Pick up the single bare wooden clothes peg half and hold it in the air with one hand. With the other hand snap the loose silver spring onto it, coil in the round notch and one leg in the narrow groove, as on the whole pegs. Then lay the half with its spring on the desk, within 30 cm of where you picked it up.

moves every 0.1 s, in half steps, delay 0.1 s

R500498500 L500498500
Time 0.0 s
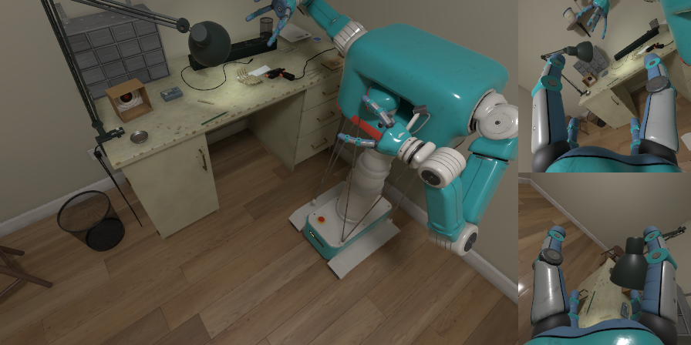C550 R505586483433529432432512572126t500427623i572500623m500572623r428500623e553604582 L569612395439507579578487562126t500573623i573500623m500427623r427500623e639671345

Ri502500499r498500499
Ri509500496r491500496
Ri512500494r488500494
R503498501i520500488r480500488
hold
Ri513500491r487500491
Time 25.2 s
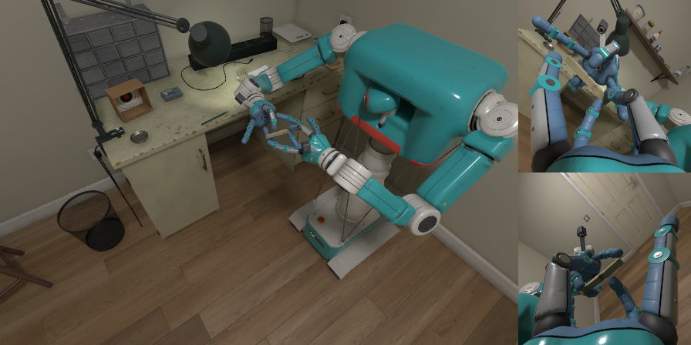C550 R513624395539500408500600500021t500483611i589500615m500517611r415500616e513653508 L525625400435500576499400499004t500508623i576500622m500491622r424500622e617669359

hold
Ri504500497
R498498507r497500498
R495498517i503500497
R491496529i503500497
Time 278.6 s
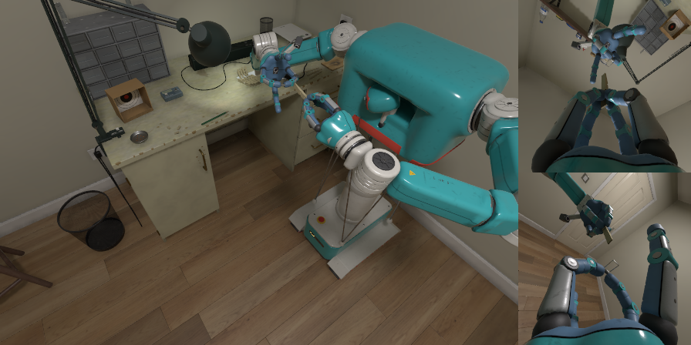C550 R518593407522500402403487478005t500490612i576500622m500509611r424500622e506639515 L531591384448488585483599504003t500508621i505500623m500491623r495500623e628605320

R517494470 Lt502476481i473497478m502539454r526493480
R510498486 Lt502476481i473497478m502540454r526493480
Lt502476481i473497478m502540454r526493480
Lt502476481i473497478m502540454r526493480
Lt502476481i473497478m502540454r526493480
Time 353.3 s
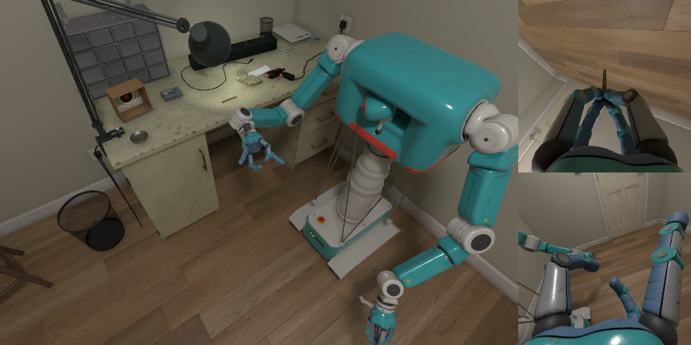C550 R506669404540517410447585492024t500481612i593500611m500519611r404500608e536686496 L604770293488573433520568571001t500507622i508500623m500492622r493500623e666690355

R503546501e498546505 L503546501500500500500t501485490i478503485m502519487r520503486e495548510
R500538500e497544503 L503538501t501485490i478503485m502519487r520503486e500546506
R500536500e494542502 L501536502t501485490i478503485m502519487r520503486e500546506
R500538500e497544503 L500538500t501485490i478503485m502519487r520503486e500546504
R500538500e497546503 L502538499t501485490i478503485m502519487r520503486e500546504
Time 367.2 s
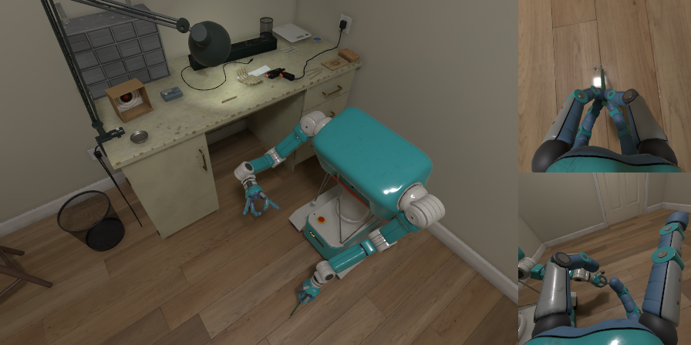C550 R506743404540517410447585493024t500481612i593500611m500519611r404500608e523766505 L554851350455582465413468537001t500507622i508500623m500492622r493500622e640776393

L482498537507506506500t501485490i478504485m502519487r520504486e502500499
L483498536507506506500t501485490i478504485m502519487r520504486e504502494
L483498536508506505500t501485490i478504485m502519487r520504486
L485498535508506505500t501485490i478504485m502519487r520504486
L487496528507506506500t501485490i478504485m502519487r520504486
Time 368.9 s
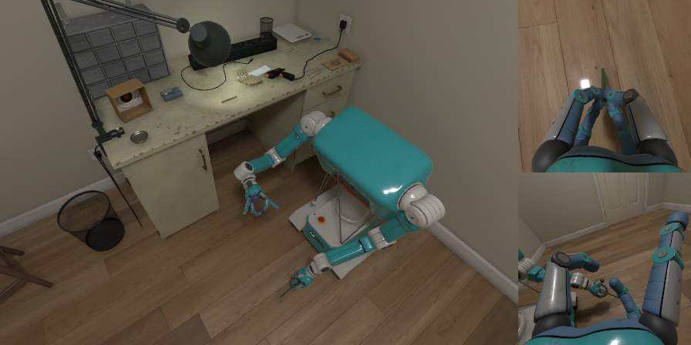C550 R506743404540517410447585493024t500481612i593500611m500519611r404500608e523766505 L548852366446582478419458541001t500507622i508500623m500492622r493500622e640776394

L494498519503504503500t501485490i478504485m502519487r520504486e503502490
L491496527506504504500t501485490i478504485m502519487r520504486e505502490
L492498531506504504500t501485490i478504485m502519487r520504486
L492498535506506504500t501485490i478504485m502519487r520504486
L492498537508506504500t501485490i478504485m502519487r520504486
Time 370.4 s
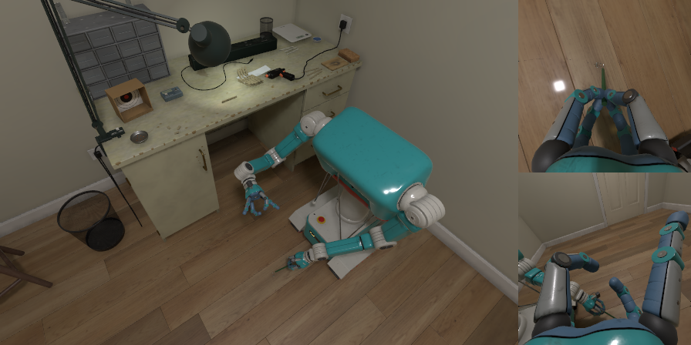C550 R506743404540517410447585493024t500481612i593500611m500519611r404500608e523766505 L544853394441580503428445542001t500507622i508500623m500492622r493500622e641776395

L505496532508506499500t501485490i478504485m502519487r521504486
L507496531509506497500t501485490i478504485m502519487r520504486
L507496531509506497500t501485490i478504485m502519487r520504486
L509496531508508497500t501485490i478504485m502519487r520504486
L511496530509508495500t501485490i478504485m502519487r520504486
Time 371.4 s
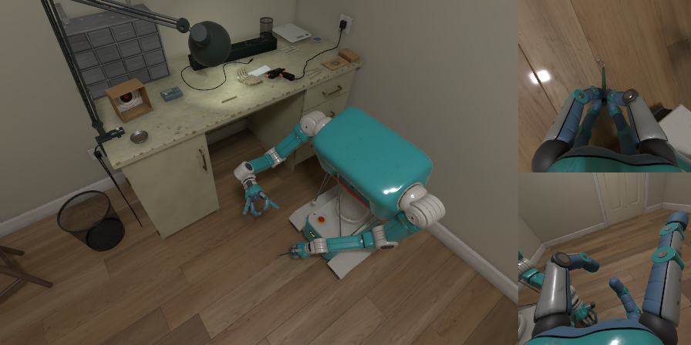C550 R506743404540517410447585493024t500481612i593500611m500519611r404500608e523766505 L550852411449583523429444542001t500507622i508500623m500492622r493500622e643776395

L514496527509506497500t501485490i478504485m502519487r521504485
L512498521509506495500t501485490i478504485m502519487r521504485
L508498516t501485490i478504485m502519487r521504486
L506498511504504499500t501485490i478504485m502519487r520504486
Lt501485491i478504485m502519487r521504486
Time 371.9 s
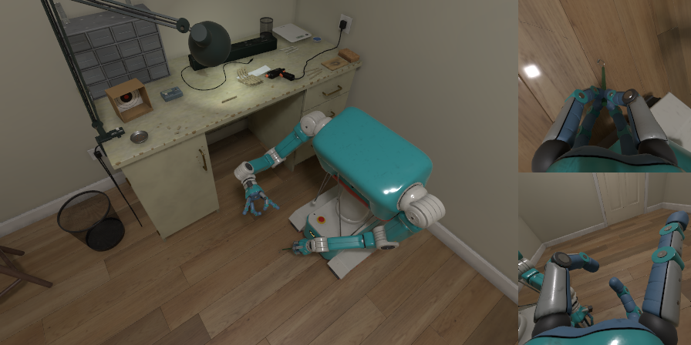C550 R506743404540517410447585493024t500481612i593500611m500519611r404500608e523766505 L553852416452583530429444542001t500507622i508500623m500492622r493500622e644777395

Lt501485491i478504485m502519487r521504486
Lt501485490i478504485m502519487r521504485
Lt501485490i478504485m502519487r521504486
Lt501485490i478504485m502519487r521504486
Lt501485490i478504485m502519487r521504486
Lt501485490i478504485m502519487r521504485
L500496500t501485490i478504485m502519487r521504485
L502492499t501485490i478504485m502519487r521504485
L504486499t501485490i478504485m502519487r521504485
L506482498t501485490i478504485m502519487r520504486
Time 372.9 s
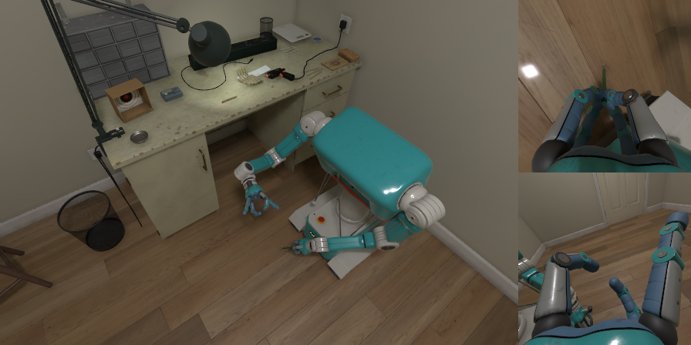C550 R506743404540517410447585493024t500481612i593500611m500519611r404500608e523766505 L554851416453582531429443543001t500507622i508500623m500492622r493500622e645777394

L508476493t501485490i478504485m502519487r520504486
L508466488t501485490i478504485m502519487r520504486
L507454472t501485490i478504485m502519487r521504486
L505444449t501485490i478504485m502519487r521504486
L499440434t501485490i478504485m502519487r521504486e515504460
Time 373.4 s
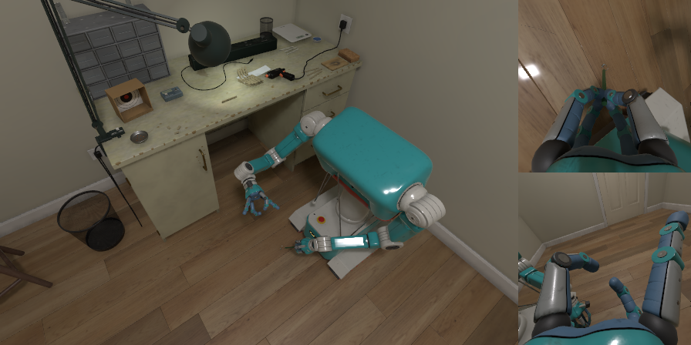C550 R506743404540517410447585493024t500481612i593500611m500519611r404500608e523766505 L555844413453582531429443542001t500507622i508500623m500492622r493500622e650777394

L495442427t501485490i478504485m502519487r521504485
L494452436t501485490i478504485m502519487r521504485
L495466453t501485490i478504485m502519487r521504485
L496480472t501485490i478504485m502519487r521504486
Lt501485490i478504485m502519487r520504486
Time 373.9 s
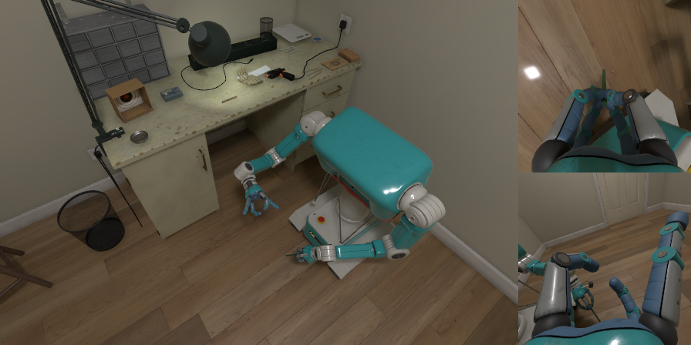C550 R506743404540517410447585493024t500481612i593500611m500519611r404500608e523766505 L554831396453583531429444543001t500507622i508500623m500492622r493500622e652777384

Lt501485490i478504485m502519487r521504486
Lt501485490i478504485m502519487r521504485
Lt501485490i478504485m502519487r521504485
Lt501485490i478504485m503519487r521504486
Lt501485490i478504485m503519487r520504486
R500494500 L500494500t501485490i478504485m503519487r521504486
R500488500499500503500e499490503 L499488498t501485490i478504485m503519487r521504485e499492496
R501478502e498478505 L499480498t501485490i478504485m503519487r521504485e499484496
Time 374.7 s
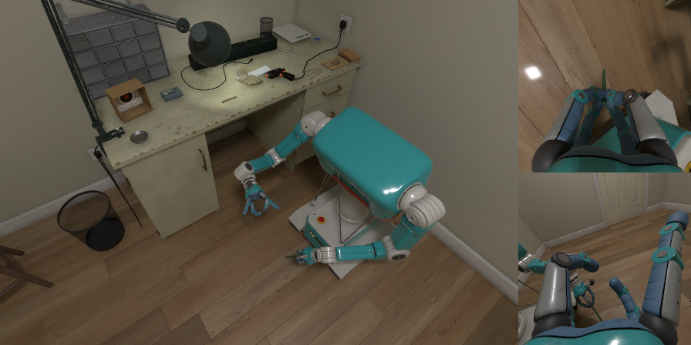C550 R506743404540517410447585493024t500481612i593500611m500519611r404500608e523766505 L554830395453582531429444543001t500507622i508500623m500492622r493500622e651777383

R503472501e498468507 L497472499t501485490i478504485m503519487r521504485e499474498
R502468499e500462506 L500466500t501485490i478504485m503519487r520504486e500468500
R503460501e500456504 L500460500t501485490i478504485m503519487r520504486e500462500
R501452502e500452504 L500454500t501485490i478504485m503519487r521504486e501460502
R500446500498500501500e497448503 L498446501498500501500t501485490i478504485m503519487r521504485e501458502
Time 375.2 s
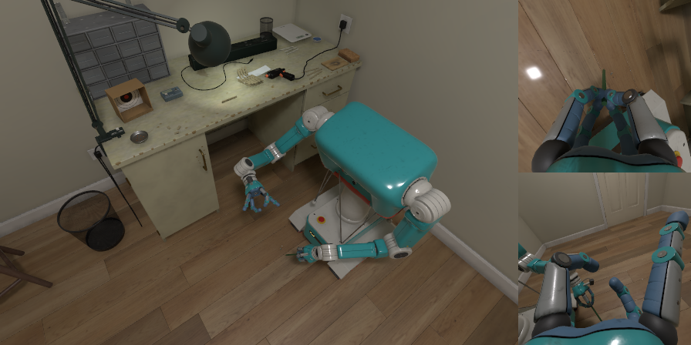C550 R507735404540517410446584492024t500481612i593500611m500519611r404500608e522757506 L554822394453582531429444543001t500507622i508500623m500492622r493500622e651770383

R500448500e499450503 L500448500t501485490i478504485m503519487r521504485e501458502
R501452502e501452502 L500452500t501485490i478504485m503519487r521504485e502458499
R503456501e503452503 L500456500t501485490i478504485m503519487r520504486e500458500
R503458501e503452503 L502458499t501485490i478504485m503519487r520504486e500458500
R500458500e504454500 L501458502t501485490i478504485m503519487r521504486e501458502
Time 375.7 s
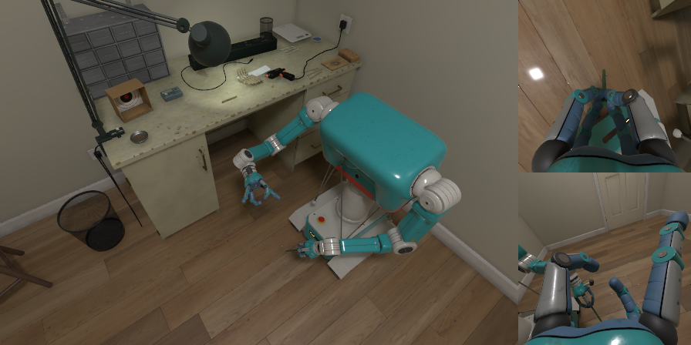C550 R507721404540516410446584491024t500481612i593500611m500519611r404500608e522743507 L553809394453583530429444543001t500507622i508500623m500492622r493500622e651759383

R500456500e504454500 L500456500t501485490i478504485m503519487r521504485e500458500
R503458501e504454500 L500458500t501485490i478504485m503519487r521504485e500458500
R501456502e503454501 L502458499t501485490i478504485m503519487r520504486e502458499
R500458500e504456500 L501458502t501485490i478504485m503519487r520504486e501458502
R500460500e504454500 L501458502t501485490i478504485m503519487r521504486e501458502
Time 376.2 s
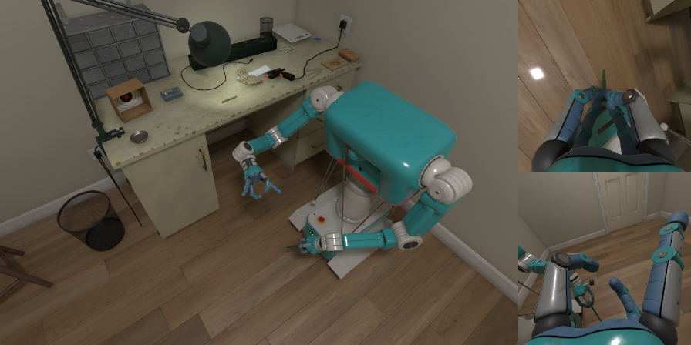C550 R506709404540516410446584491024t500481612i593500611m500519611r404500608e523728507 L553796394453583531429444543001t500507622i508500623m500492622r493500622e651744383

R501458502e504454500 L501458502t501485490i478504485m503519487r521504485e501458502
R503456501e504454500 L500456500t501485490i478504485m503519487r521504485e500458500
R503458501e504456500 L500458500t501485490i478504485m503519487r520504485e500458500
R500460500e504456500 L501460502t501485490i478504485m503519487r520504486e500458500
R500458500e503454501 L501458502t501485490i478504485m503519487r520504486e501458502
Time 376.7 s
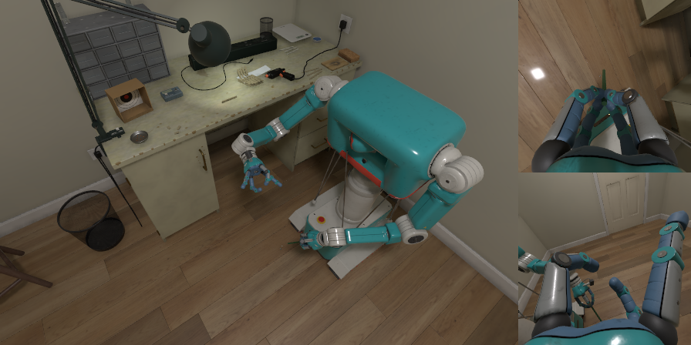C550 R506698404540517410446584491024t500481612i593500611m500519611r404500608e524715507 L553785394453583531429444543001t500507622i508500623m500492622r493500622e651733384

R501456502e504454500 L500456500t501485490i478504485m503519487r520504486e501458502
R501460502e504456500 L502460499t501485490i478504485m503519487r520504486e500458500
R502458499e504456499 L503458501t501485490i478504485m503519487r520504486e503458501
R502460499e504458499 L503458501t501485490i478504485m503519487r520504486e501458502
R501458502e504456500 L501458502t501485490i478504485m503519487r520504486e500458500
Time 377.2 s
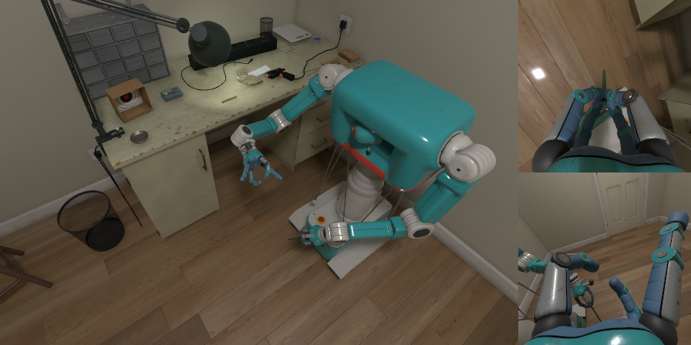C550 R506688404540517410446584491024t500481612i593500611m500519611r404500608e525705507 L554775394453583530429444543001t500507622i508500623m500492622r493500622e651723384

R501456502e503456501 L501456502t501485490i478504485m503519487r520504486e500458500
R502460499e504458499 L500460500502500499500t501485490i478504485m503519487r520504486e500458500
R502462499502500499500e504458499 L500462500t501485490i478504485m503519487r520504486e498458501
R501458502e503456501 L500458500t501485490i478504485m503519487r520504486e501458502
R501458502e504458500 L503458501t501485490i478504485m503519487r520504486e503458501
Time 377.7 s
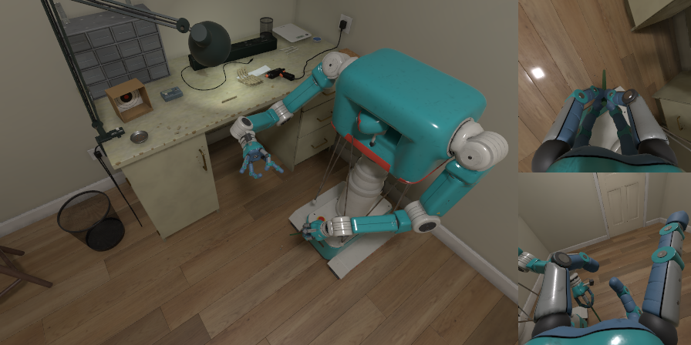C550 R506677404540517410446584492024t500481612i593500611m500519611r404500608e526693507 L553765394453583531429444543001t500507622i508500623m500492622r493500622e651712384

R501458502e504456500 L503458501t501485490i478504485m503519487r520504486e503458501
R500458500e503456501 L503458501t501485490i478504485m503519487r520504486e501458502
R500458500e503458501 L501458502t501485490i478504485m503519487r520504486e501458502
R503460501e504460500 L501460502t501485490i478504485m503519487r520504486e500458500
R503462501e506460500 L501462502t501485490i478504485m503519487r520504486e500458500
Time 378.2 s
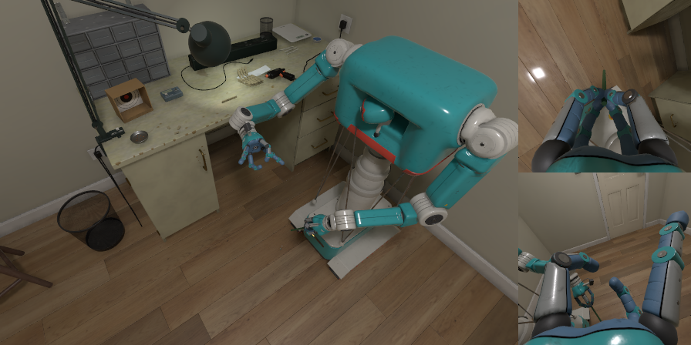C550 R506665404540517410446584492024t500481612i593500611m500519611r404500608e527679507 L554753395453583531429444543001t500507622i508500623m500492622r493500622e651698384

R500468500e506460500 L502466499t501485490i478504485m503519487r520504486e498458501
R500474500e506466500 L502474499t501485490i478504485m503519487r520504486e498462501
R500480500e504478500 L501480502t501485490i478504485m503519487r520504486e498474501
R500488500e503488501 L501488502t501485490i478504485m503519487r520504486e500488500
Lt501485490i478504485m503519487r520504486
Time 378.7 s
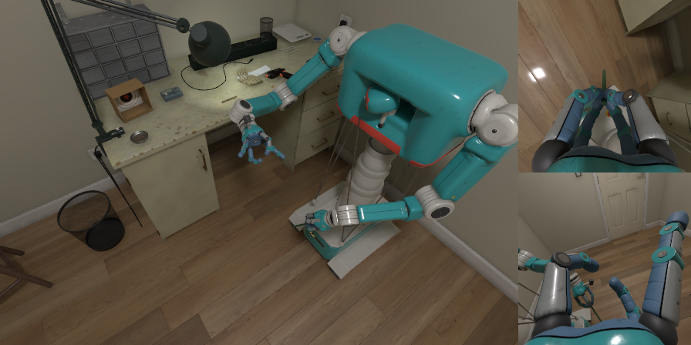C550 R506659404540517410446584492024t500481612i593500611m500519611r404500608e528671507 L554746395453583531429444543001t500507622i508500623m500492622r493500622e651690385

Lt501485490i478504485m503519487r520504486
Lt501485490i478504485m503519487r520504486
R503494501500500500500 Lt501485490i478504485m503519487r520504486
Lt501485490i478504485m503519487r520504486
Rt500499501i503500498m500501501 Lt501485490i478504485m503519487r520504486
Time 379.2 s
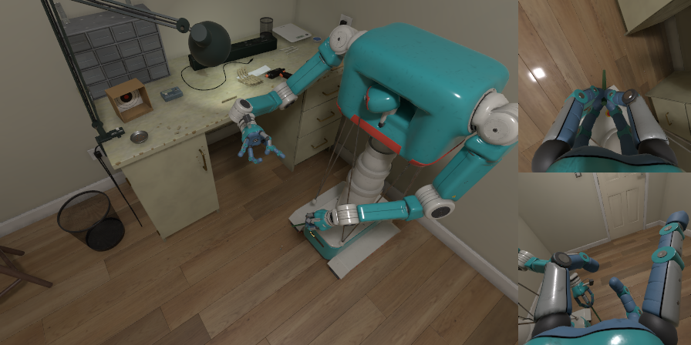C550 R507659404540517410447584492024t500481612i593500611m500518611r404500608e528671507 L554746395453583531429444543001t500507622i508500623m500492622r493500622e651690384

Rt500490507i498500501m500510507r505500504 Lt501485490i478504485m503519487r520504486
Rt500472514i490500507m500529514r513500510 Lt501485490i478504485m503519487r520504486
Rt500455511i482500511m500542512r520500513 Lt501485490i478504485m503519487r520504486
Rt500460505i482500510m500545505r520500511 Lt501485490i478504485m503519487r520504486
Rt500471498r514500507 Lt501485490i478504485m503519487r520504486
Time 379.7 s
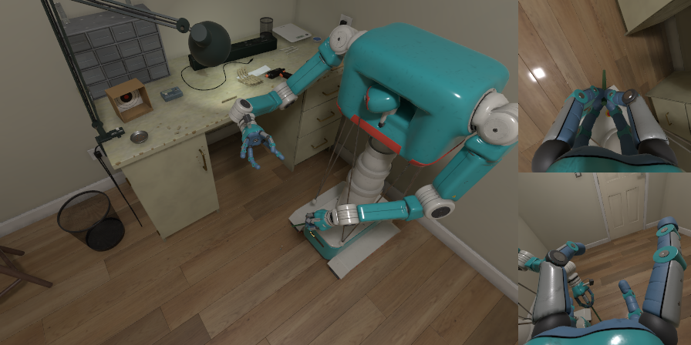C550 R507659404540517410447584492088t500448626i583500618m500549626r417500618e528671507 L554746395453583531429444543001t500507622i508500623m500492622r493500622e651690384

Rm500517497 Lt501485490i478504485m503519487r520504486
Lt501485490i478504485m503519487r520504486
Ri498500501 Lt501485490i478504485m503519487r520504487
R502496499501498502500t500508500i491500501m500494500r508500500 L500496496498500501500t501485490i478504485m503519487r520504487
R509490497501496508500t500513500i486500501m500488500r513500500 L495492487493504505500t501485490i478504485m503519487r520504487
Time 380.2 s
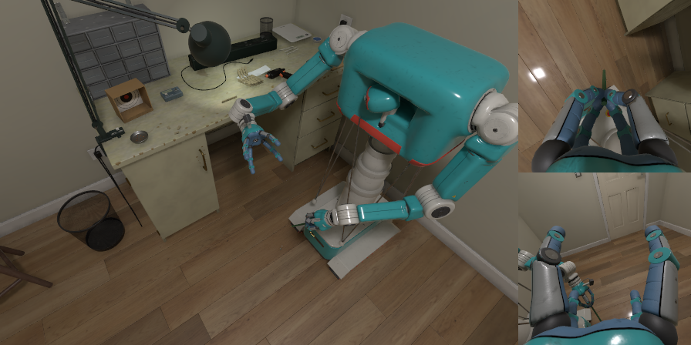C550 R507659404541518410446584492126t500429623i572500623m500571623r429500623e528671507 L554746394453583531429444543001t500507622i508500623m500492622r493500622e651690384

R519484493500490517500t500512500m500488500r512500500 L490488472484508510500t501485490i478504485m503519487r520504486
R531476491500484528500t500509500i489500500m500489500r511500500 L482480458475514513500t501485490i478504485m503519487r520504486
R541472489501478538500t500506500i490500500m500489500r512500500 L477472444466518519500t501485490i478504485m503519487r520504486
R549468488500474547500t500505500i489500500m500489500r512500500 L471462432458522524500t501485490i478504485m503519487r520504486
R552468490500470553500t500505500i489500500m500489500r512500500 L465454428452526526500t501485490i478504485m503519487r520504486
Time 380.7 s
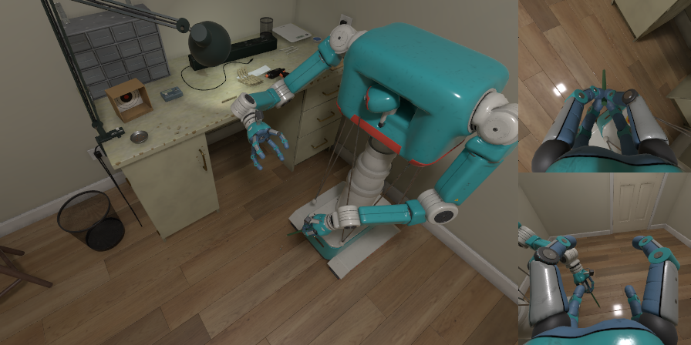C550 R516653401547532418426565482095t500444623i553500624m500553623r448500623e522665504 L548740381443581517446448566001t500507622i508500623m500492622r493500622e650688377

R551472494502468552500t500506500i489500500m500489500r512500500 L464448432451528524500t501485490i478504485m503519487r520504486
R547476500502468552500t500507500i489500500m500489500r512500500 L464442437451530524500t501485490i478504485m503519487r520504486e496482444
R542480504500470553500t500508500i489500500m500488500r512500500 L466438442451530524500t501485490i478504485m503519487r520504486e498480443
R538482505500470553500t500509500i488500500m500488500r512500500 L467434450451528524500t501485490i478504485m503519487r520504486e498480448
R533486509502470552500t500509500i487500500m500488500r512500500 L468432459453528524500t501485490i478504485m503519487r520504486
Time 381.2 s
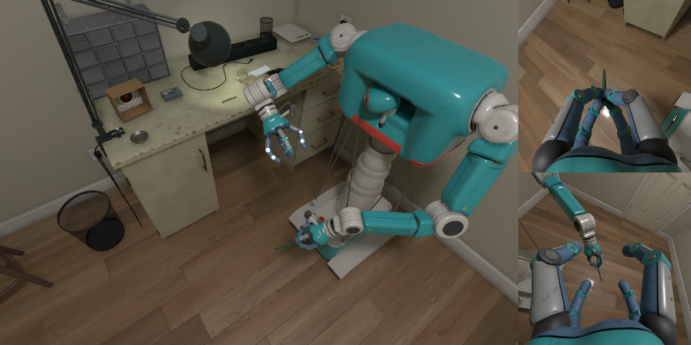C550 R528649401546558433412522458069t500455623i538500624m500537624r464500623e514655499 L537724364427569500478477595001t500507622i508500623m500492622r493500622e649683362

R530488512504470552500t500511500i487500500m500487500r512500500 L470428464453530524500t501485490i478504485m503519487r520504486
R525490516503470550500t500512500i487500500m500487500r512500500 L472426470451530524500t501485490i478504485m503519487r520504486
R520492518503472550500t500512500i494500500m500494500r506500500 L473426478453530524500t501485490i478504485m503519487r520504486
R514492520503472550500t500513500i494500500m500494500r505500500 L475426484453530522500t501485490i478504485m503519487r520504486
R509492520505472549500t500506500i496500499m500497499r503500499 L477426489453528522500t501485490i478504485m503519487r520504486
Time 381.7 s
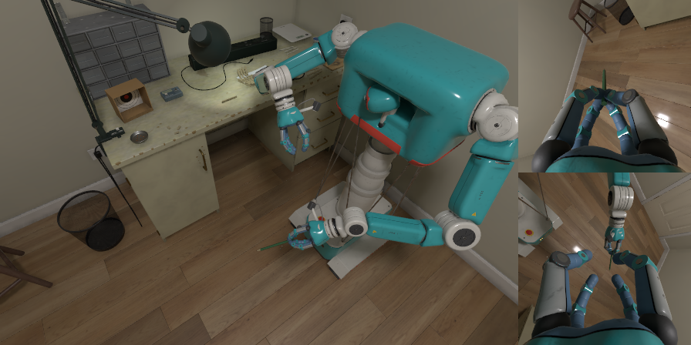C550 R534647406529579446426483435039t500472623i524500624m500524624r477500623e508643495 L529704356413549496507520598001t500507622i508500623m500492622r493500622e647676350

R508492523507472548500t500504498i489500496m500489496r510500496 L480428497454528521500t501485490i478504485m503519487r520504486
R505490524507472548500t500505500i498500500m500498500r501500500 L482426504454530521500t501485490i478504485m503519487r520504486e493462453
R499490526507474547500t500506498i493500497m500493497r506500497 L486428509454530521500t501485490i478504485m503519487r520504486e494460455
R494490525507476547500t500500501i503500502m500503502r496500502 L490430514454530521500t501485490i478504485m503519487r520504486e494462462
R493488528508476546500t500501500i503500501m500503501r497500501 L492434520454528521500t501485490i478504485m503519487r520504486e493462464
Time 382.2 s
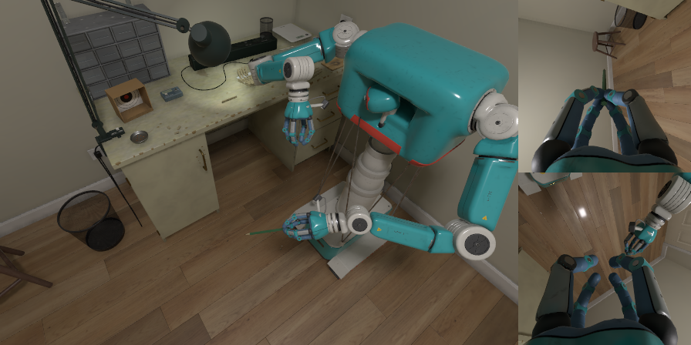C550 R533646412501590456458461418024t500479622i516500622m500517622r483500621e504632494 L524685358405530505524563574001t500507622i508500623m500492622r493500622e646667338

R491486529510476543500t500500501 L496436525456528520500t501485490i478504485m503519487r520504486e492462467
R487484528510476543500e484436510 L498438529456530520500t501485490i478504485m503519487r520504486
R487482528510478543500e485434512 L502438533457530522500t501485490i478504485m503519487r520504486
R488482526509482537500e492450507 L505442537457530522500t501485490i478504485m503519487r520504486
R491486521508486527500e495458508 L508446540457530522500t501485490i478504485m503519487r520504486
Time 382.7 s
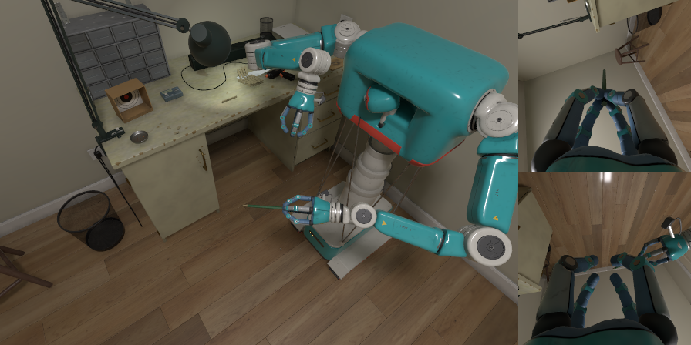C550 R529643419475589462491458410028t500479623i520500623m500521623r480500623e502619495 L524670365404516521524589539001t500507622i508500623m500492622r493500622e644658331

R493490515505490519500e495462510 L512450545460530523500t501485490i478504485m503519487r520504486
R495492510502494512500e498474507 L517452547460530523500t501484490i478504485m503519487r520504486
Re501488502 L521456550461530523500t501484490i478504485m503519487r520504486
L521460552461530523500t501485490i478504485m503519487r520504486
R501498502500500500500 L524464555462530525500t501485490i478504485m503519487r520504486
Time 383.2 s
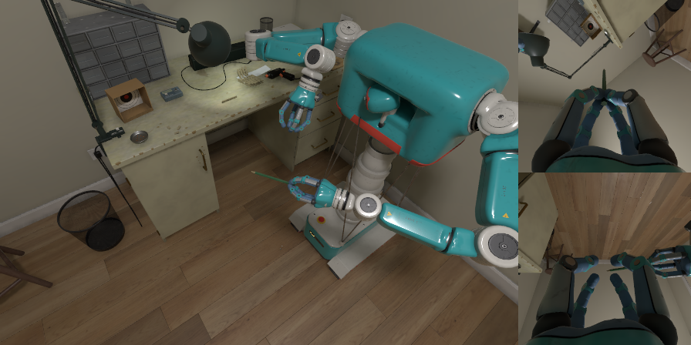C550 R528641422466587463502461408028t500479623i521500623m500521623r480500623e501611497 L529656380411507545505600494001t500507622i508500623m500492622r493500622e641646324

L530466557464532524500t501484490i478504485m503519487r520504486
L535468560467532525500t501484489i478504485m503519487r520504486
R502496499 L537472559468532524500t501484489i478504485m503519487r520504486
L535478555473530520500t501484490i478504485m503519487r520504486
L529482545481524518500t501485490i478504485m503519487r520504486
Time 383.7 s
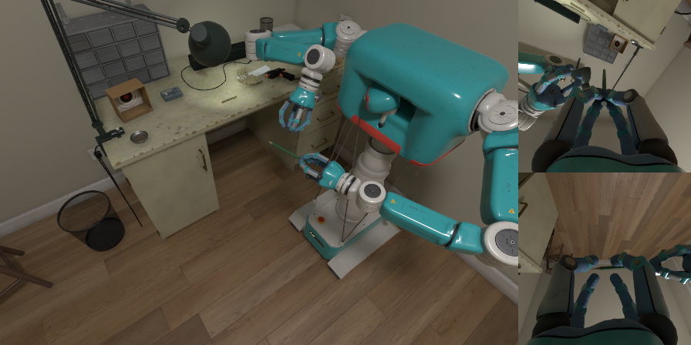C550 R527641422466587463502461408028t500479623i521500623m500521623r480500623e501611497 L537650394425506566479592468001t500507622i508500623m500492622r493500622e639639322

L523486532486516514500t501485490i478504485m503519487r520504486
L516490522492510507500t501485490i478504485m503519487r520504486
L508494510497506503500t501485490i478504485m503519487r520504486
Lt501485490i478504485m503519487r520504486
Lt501485490i478504485m503519487r520504486
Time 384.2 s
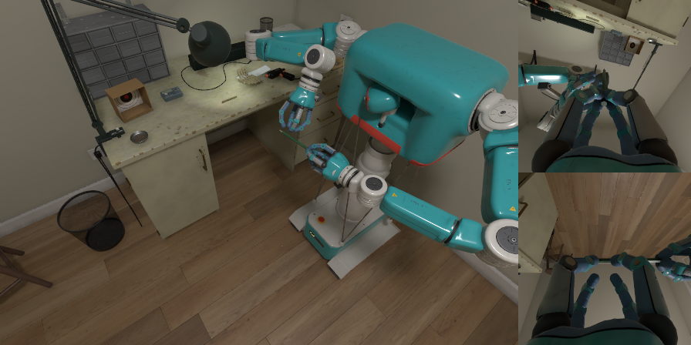C550 R527641422466587463502461408028t500479623i521500623m500521623r480500623e501611497 L542648401433506574467587463001t500507622i508500623m500492622r493500622e637636321

Lt501485490i478504485m503519487r520504486
Lt501485490i478504485m503519487r520504486
Lt501485490i478504485m503519487r520504486
R501500502t500501500i498500500m500498500r501500500 Lt501485490i478504486m503519487r520504487
R498504501500502500500t500505498i492500497m500492497r507500497 Lt501485490i478504486m503520487r520504487
R493508498t500501500i498500500m500498500r501500500 Lt501485490i478504485m503520487r520504486
R492516495t500506498i492500497m500492497r508500497 Lt501485490i478504485m503519487r520504486
R493520492t500499501i501500501m500501501r498500501 Lt501485490i478504485m503520487r520504486
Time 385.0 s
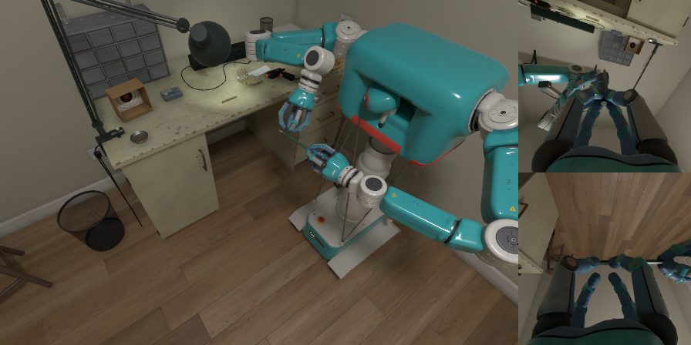C550 R526643422466587463501461408021t500482622i516500622m500517622r483500622e501613497 L542648401433506574467587463001t500507622i508500623m500492622r493500622e637637321

R495516493t500505498i493500497m500493497r506500498 Lt501485490i478504485m503520487r520504486
R496510495t500499501i503500502m500503502r497500502 Lt501485490i478504485m503520487r520504487
Rt500499501r498500502 Lt501485490i478504485m503520486r520504486
Ri505500502 Lt501485490i478504485m503520486r520504486
Lt501485490i478504485m503520486r520504486
